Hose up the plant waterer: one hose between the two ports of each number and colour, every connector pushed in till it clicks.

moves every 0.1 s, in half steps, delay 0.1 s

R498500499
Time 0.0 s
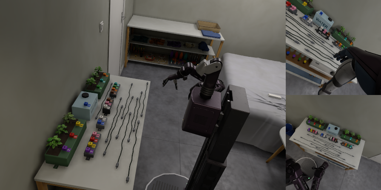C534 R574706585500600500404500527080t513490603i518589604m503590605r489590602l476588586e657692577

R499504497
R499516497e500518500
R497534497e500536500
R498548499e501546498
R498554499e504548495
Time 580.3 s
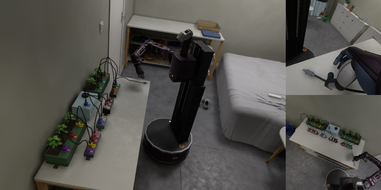C534 R524750682519598509542500409013t514521590i514558591m506537562r491534556l482533549e535697755

R521524517
R512512507
hold
hold
hold
R504518500
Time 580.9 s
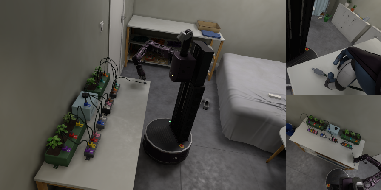C534 R529756686519598509543500410013t514521590i514558591m506537562r491534556l482533549e538699758

R510540502
R512552502
R508550501
R504538500
R503524499e497504497
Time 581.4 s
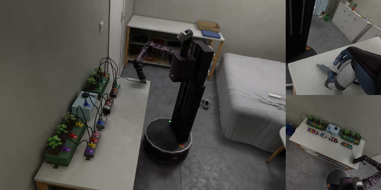C534 R530766686519598509543500410013t514521590i514558591m506537562r491534556l482533549e539703758

R501512498e498498499
hold
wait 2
Rt500505500i500495500l501499501
hold
hold
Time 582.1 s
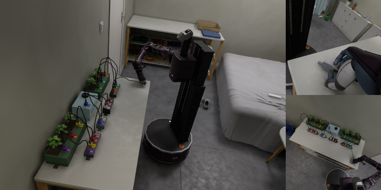C534 R530768686519598509543500410012t514522590i514557591m506537562r491534556l482533549e538703757

Ri501495500
Rt500501500i501495500
Rt500497500
Rt500496500i500495500
Ri500495500
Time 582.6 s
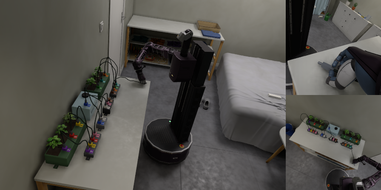C534 R530768686519598509543500410004t514526590i515550592m506537562r491534556l482533550e538703757

Ri500495500
Ri500497500
Rt501505499i501497498r500500499l500500499
Rt500504500i500498500r500500499l500501500
Rt500505500r501500500l500501500
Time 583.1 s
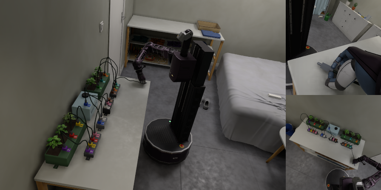C534 R530768686519598509543500410005t514523590i516544592m506537562r491534556l482533550e538703757

Rt500502499i500498499
Rt501510496i502490494m500500498r500500498l500500499
Rt502516492i504485489m500500497l500500498
R501490498t502517491i504484488
R501474498t501516492i503486489m500500497r500500498l501500498
